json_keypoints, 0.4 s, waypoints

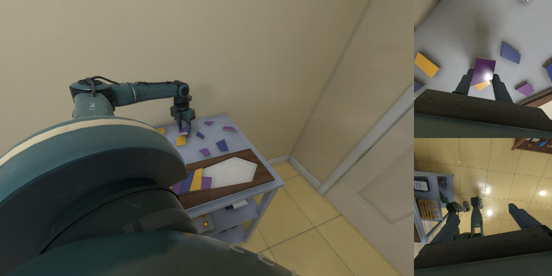R 320 -266 296, 0 0 -100, 0 -100 0, 110. L 361 600 59, 0 1 -100, 35 -94 -1, 43. Base. Head 52 40. Camera 82 67 502, 48 60 -64, 78 -62 0
{"right": {"points": [319.9, -266.2, 415.9, 319.9, -201.1, 296.0, 319.8, -331.1, 295.9]}, "left": {"points": [361.8, 599.8, 178.7, 372.5, 570.9, 58.5, 350.2, 630.0, 58.9]}, "base": [0.0, 0.0, 0.000], "head": [0.901, 0.699]}

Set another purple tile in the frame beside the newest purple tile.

{"right": {"points": [319.7, -266.4, 416.0, 319.8, -201.2, 296.0, 319.8, -331.2, 295.9]}, "left": {"points": [351.3, 535.1, 178.8, 341.4, 511.2, 58.8, 360.8, 559.9, 58.9]}, "base": [-0.1, -0.2, 0.000]}
